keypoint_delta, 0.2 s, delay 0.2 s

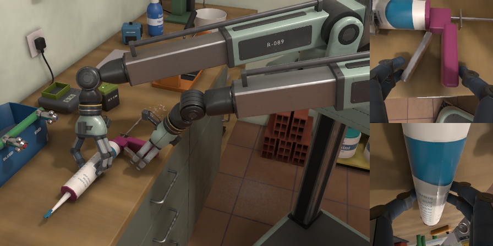R -250 673 729, -1 89 -46, 93 -16 -34, 41, tips 0 -28 144, 12 30 146, -12 29 146. L -107 671 792, -53 82 23, 41 1 91, 84, tips 0 51 145, 12 -49 146, -12 -51 147. Camera 703, 0 58 81, 100 -1 0

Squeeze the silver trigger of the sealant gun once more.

R499500500514498495486503505t500529488i500476493m500477493 L496500493510500511496501494t500505500i500494500m500494500
